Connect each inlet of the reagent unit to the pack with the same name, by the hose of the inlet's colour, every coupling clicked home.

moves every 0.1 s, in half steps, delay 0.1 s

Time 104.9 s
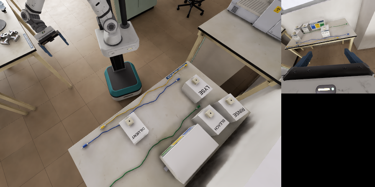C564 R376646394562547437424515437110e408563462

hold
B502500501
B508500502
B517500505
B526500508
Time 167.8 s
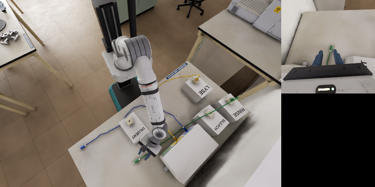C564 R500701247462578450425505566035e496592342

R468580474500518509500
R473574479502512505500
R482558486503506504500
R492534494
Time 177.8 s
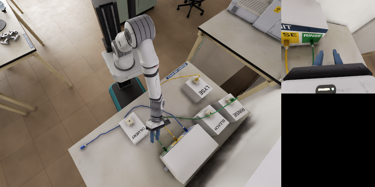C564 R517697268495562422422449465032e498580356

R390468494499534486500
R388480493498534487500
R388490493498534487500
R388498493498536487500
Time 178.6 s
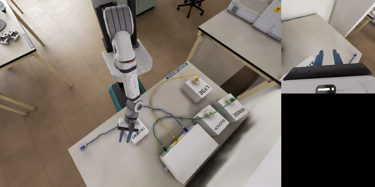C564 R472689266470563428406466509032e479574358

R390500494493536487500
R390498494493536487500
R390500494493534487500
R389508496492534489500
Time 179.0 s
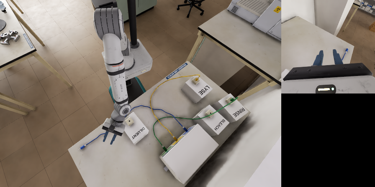C564 R450689266459563434409476534032e471575356

R390520494492536489500
R395536494492534489500
R401548495492534489500
R409562497491532491500
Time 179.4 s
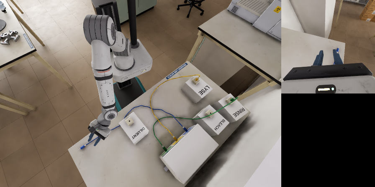C564 R427693265449563442419486556032e462579351

R416570496491532491500
R423578496490530493500
R428578496492528494500
R448568495494522495500
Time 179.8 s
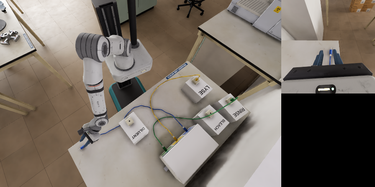C564 R410707265441563450433495574032e454589340

R469554495496516495500
R487534495496508498500
R495520497498504499500
hold
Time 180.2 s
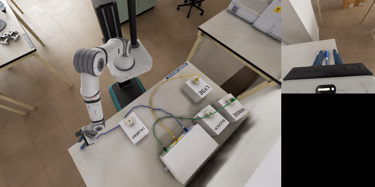C564 R402719264437564456442500582032e449599333

R500502500
hold
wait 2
R501516494
R501532485500498500500
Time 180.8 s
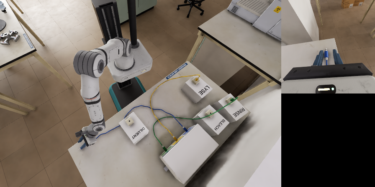C564 R401720264437564456443500582032e449600332

R499540484
R498536487
R497526494
R497520496
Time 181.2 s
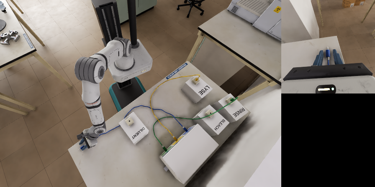C564 R401727261437564455442500582032e448606328

hold
hold
hold
R500500500500500500468
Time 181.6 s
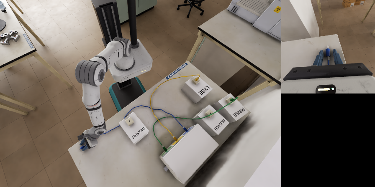C564 R401730260437564455442500581032e448609327

hold
hold
hold
hold
hold
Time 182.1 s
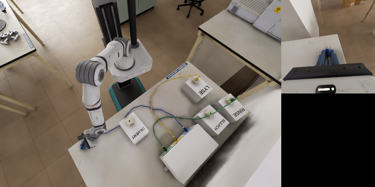C564 R401730260437564455442500582015e448609327

hold
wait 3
R504480505499500497500
R510460507497502494500
R517438511491506484500
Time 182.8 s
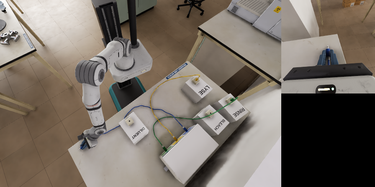C564 R401729261437564455442500582014e448608328

R522430514486508475500
R525426513483510468500
R527430517484512467500
R535438519486512466500
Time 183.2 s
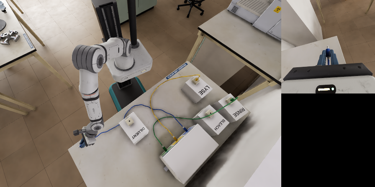C564 R405715263445569452448517584014e449594337

R542446522489510465500
R550456524492508464500
R556464527493508462500
R560472527495508463500
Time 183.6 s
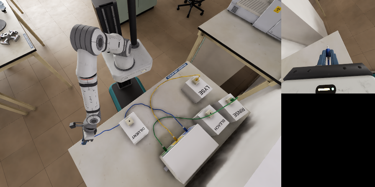C564 R414704267459576449461536585014e451582348

R562472528497508462500
R562472528497508462500
R559472529497510462500
R559474529499510463500
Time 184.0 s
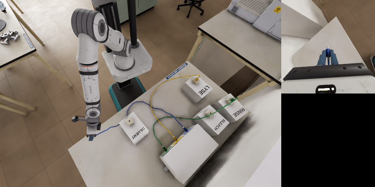C564 R427698272476582448477547585014e454575357

R560472527500508462500
R559472529502508462500
R558470531503510463500
R560470532506510463500
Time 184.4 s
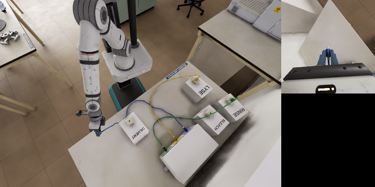C564 R439692278495585448496552585014e456570366

R563470531506508463500
R563470531506508463500
R563468531508508463500
R565466532511506463500
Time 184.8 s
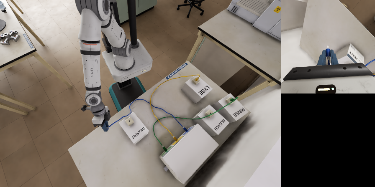C564 R452686284514586451515547587014e458566373

R566466533511506463500
R568464534512504464500
R569464536514504465500
R571472537518502466500
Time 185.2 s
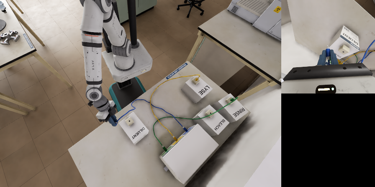C564 R465679290533583455531535588014e460563380

R567486535521502468500
R548514525525502470500
R526538516526504476500
R508544506524506481500
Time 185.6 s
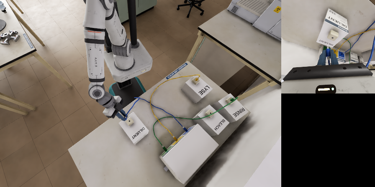C564 R479676297551579465539515591014e461563380

R504536502517506489500
R501524503508502493500
R499516502
R498508499500500500500
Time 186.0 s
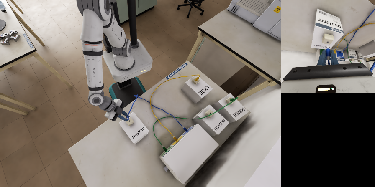C564 R480684298558577473542499591014e459566371

hold
R500500500
hold
hold
R508506497502500501500
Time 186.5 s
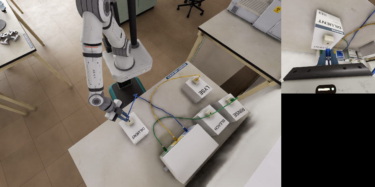C564 R480685298558577474542499591014e458567370

R514510496504500502500
R514514496504500502500
R507514499
R503514499
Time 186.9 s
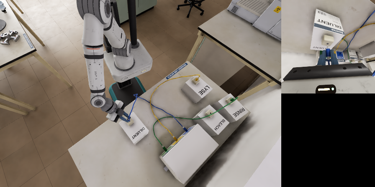C564 R482687297557578475542498591014e459567369

R500512500
R500510500
R500510500
R500514500501500503500
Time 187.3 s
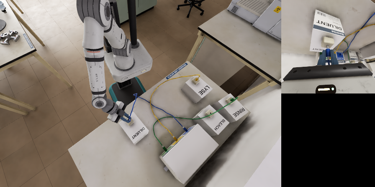C564 R482689297557578475542498591014e459568367

R503516499
R503518499
R503522499501500503500
R503522499
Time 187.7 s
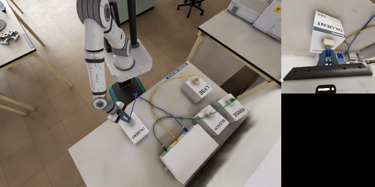C564 R482691297556579475542499591014e459569365

R503526499503500504500
R503532499
R503532499504500505500
hold
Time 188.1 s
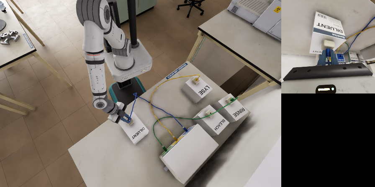C564 R482692297556579475542499591014e459570364

hold
R503520499504500505500
R503510499504502502500
R502504501
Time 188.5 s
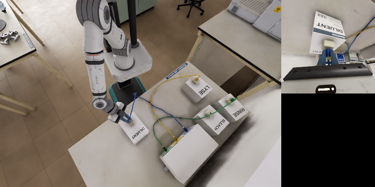C564 R482692297557578475542499591014e458570364

R502500501502500501500
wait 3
R502498501
R502496501
hold
hold
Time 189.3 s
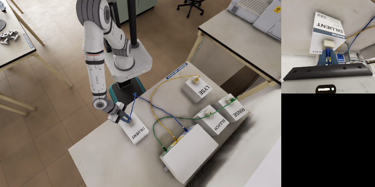C564 R482692297556579475542498591014e459570365

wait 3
R502496501501500498518
hold
hold
R500498500500500500500
hold
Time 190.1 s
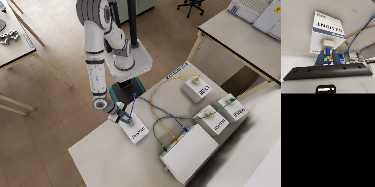C564 R482692297557578475542498591029e459570365

hold
hold
hold
R494484503
R486468506
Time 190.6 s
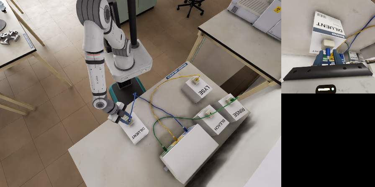C564 R482692297557579475542498591032e459570365

R477446513
R473434517500500500518
R474420524
R475416530500500500528
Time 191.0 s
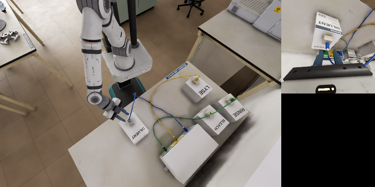C564 R477680300557578475543498590032e459565373

R479420532
R482430529
R486448522
R490464515
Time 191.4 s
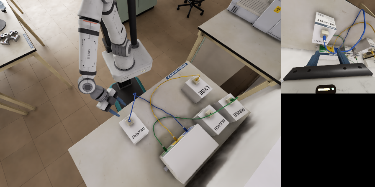C564 R473665306556578474543499590060e461560389

R496482507
hold
hold
hold
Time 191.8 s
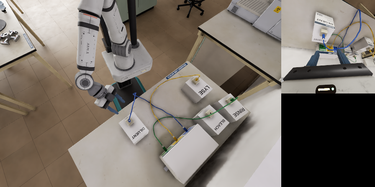C564 R473661307557578475543498590060e461559393

hold
hold
hold
hold
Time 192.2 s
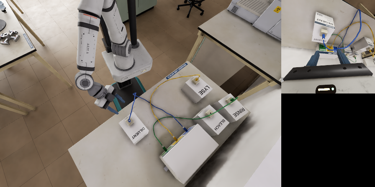C564 R473661307557578475543498590060e461559393

hold
hold
hold
hold
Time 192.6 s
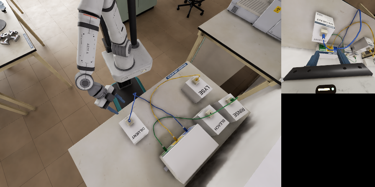C564 R473661307557578475543498590060e461559393

done
